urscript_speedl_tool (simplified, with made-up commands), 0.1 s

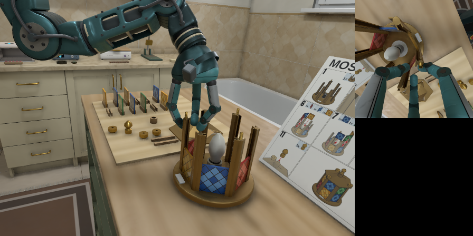R 48 207 469, 5 100 -7, -76 8 65, 21, tips 0 -19 152, 16 9 152, -16 9 152. Base. Camera 324, 3 39 92, 100 -7 0

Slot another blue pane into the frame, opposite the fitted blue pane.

speedl(in_tool([-0.003, 0.021, -0.206, -0.02, -0.01, -0.09]), a=5)
rq_move(219)
set_thumb([0.000, 0.000, 0.000])
set_index([0.000, 0.000, 0.000])
set_middle([0.000, 0.000, 0.000])
set_base([0.000, 0.000, 0.00])
